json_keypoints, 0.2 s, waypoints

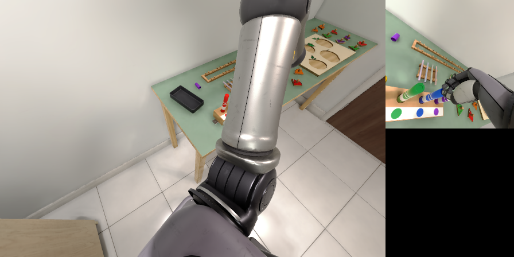R 231 -624 154, 5 -5 -100, 67 -74 7, 0, tips 13 37 103, 20 47 105, 5 46 104, -8 34 55. Base. Head -48 58. Camera 92 -46 581, 35 -40 -85, -75 -66 0
{"arm": {"points": [225.8, -617.6, 274.2, 224.7, -616.2, 153.8, 238.1, -631.0, 155.1], "thumb": [13.3, 36.7, 102.6], "index": [20.4, 47.3, 105.5], "middle": [5.3, 45.5, 104.2], "ring": [-8.3, 33.8, 55.4]}, "base": [0.0, 0.0, 0.000], "head": [-0.846, 1.018]}

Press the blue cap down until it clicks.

{"arm": {"points": [225.4, -619.5, 258.5, 217.4, -609.4, 137.7, 242.6, -637.4, 139.6], "thumb": [11.2, 18.0, 106.6], "index": [20.5, 47.4, 105.5], "middle": [5.9, 48.6, 106.2], "ring": [-8.3, 33.8, 55.5]}, "base": [0.0, -0.1, 0.000], "head": [-0.833, 1.014]}
